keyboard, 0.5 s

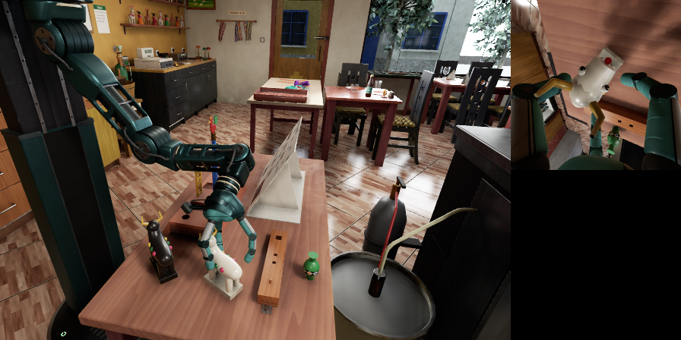R -58 481 514, 7 91 -40, 61 28 74, 86, tips 0 -51 152, 44 26 152, -44 26 153. Base. Camera 558, 1 44 90, 100 -3 0

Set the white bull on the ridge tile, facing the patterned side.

> d1 f7 s2 x2 thumb 0 2 0 index -1 -1 0 middle 2 -1 0
